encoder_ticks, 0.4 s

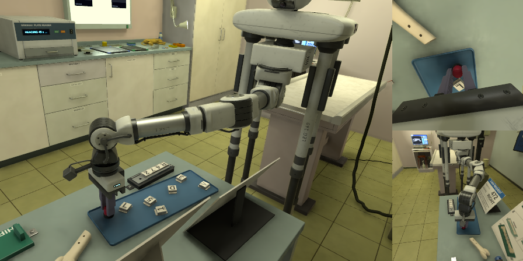R joints -7 95 103 50 77 83 154, 893 -205 31, 0 -1 -100, -26 -96 1, 22. Torso joints 640. Camera 1306 279 552, -80 -44 -41, -52 85 8
1969,3132,3217,2614,2929,2995,3798,22,640

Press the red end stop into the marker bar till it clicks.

1942,3168,3202,2684,2917,3013,3751,11,640
